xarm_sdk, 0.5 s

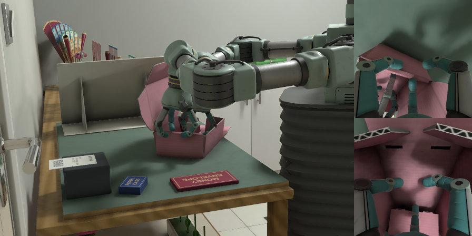R 514 28 36, 11 13 -99, -86 51 -3, 75, tips 0 -30 133, 26 15 133, -63 45 146. L 526 192 87, 15 -3 -99, 49 87 5, 44, tips 0 30 133, 26 -15 133, -25 -16 130. Base. Camera 91 1405 439, 32 -92 -23, -95 -32 -4
right.set_servo_cartesian([514.0, 27.8, 35.6, -178.5, 9.6, -120.7])
right.set_gripper_position(450)
right.move_thumb(0.0, -29.8, 132.7)
right.move_index(26.1, 14.7, 132.8)
right.move_middle(-62.8, 44.8, 145.6)
left.set_servo_cartesian([525.7, 192.4, 86.7, 177.1, 8.2, 150.2])
left.set_gripper_position(262)
left.move_thumb(0.0, 30.3, 132.7)
left.move_index(26.0, -15.2, 132.6)
left.move_middle(-25.0, -15.6, 130.1)
base.move(0.0, 0.0, 0.0)

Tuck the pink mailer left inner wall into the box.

right.set_servo_cartesian([514.5, 9.5, 47.0, -178.6, 9.5, -120.7])
right.set_gripper_position(447)
right.move_thumb(0.0, -29.9, 132.7)
right.move_index(26.4, 14.7, 132.9)
right.move_middle(-65.8, 38.8, 146.6)
left.set_servo_cartesian([523.9, 196.3, 70.2, 176.8, 6.1, 150.4])
left.set_gripper_position(330)
left.move_index(26.3, -15.3, 132.7)
left.move_middle(-38.0, -24.6, 141.1)
